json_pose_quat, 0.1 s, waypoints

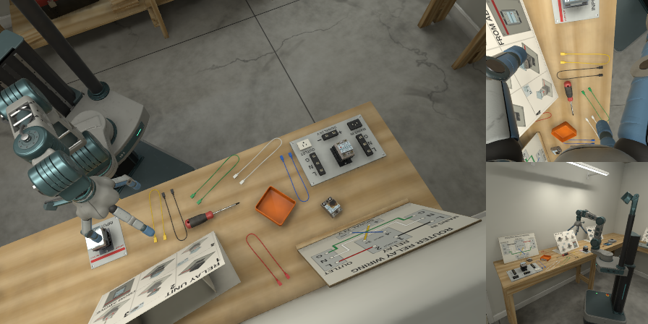R 443 -199 1161, 5 -2 -100, 3 100 -2, 146, tips 0 -82 158, 124 0 139, 0 83 158, -124 0 139. Base. Camera 896 -190 1996, -24 30 -92, 87 48 -7
{"arm": {"position": [0.443, -0.199, 1.161], "rotation": [0.027, 0.015, 0.999, -0.010], "gripper": 0.146, "thumb": [0.000, -0.082, 0.158], "index": [0.124, 0.000, 0.139], "middle": [0.000, 0.083, 0.158], "ring": [-0.124, 0.000, 0.139]}, "base": [0.000, 0.000, 0.000]}

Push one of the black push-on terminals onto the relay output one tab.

{"arm": {"position": [0.438, -0.172, 1.134], "rotation": [0.119, 0.085, 0.988, -0.040], "gripper": 0.122, "thumb": [0.000, -0.069, 0.158], "index": [0.124, 0.000, 0.138], "middle": [0.000, 0.070, 0.158], "ring": [-0.124, 0.000, 0.138]}}
